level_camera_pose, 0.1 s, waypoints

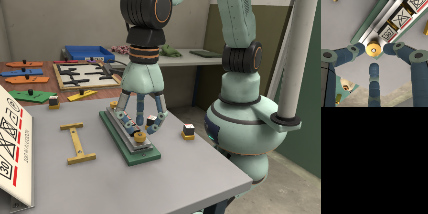R -27 244 453, 0 100 1, 80 0 59, 34, tips 0 -26 147, 21 12 147, -22 12 147. Base. Camera 323, 3 39 92, 100 -8 0
R493561363500600501580500559034t500500500i500500500m500500500 B500500500

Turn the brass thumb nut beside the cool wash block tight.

R493563363500600500574500568034 B500501500
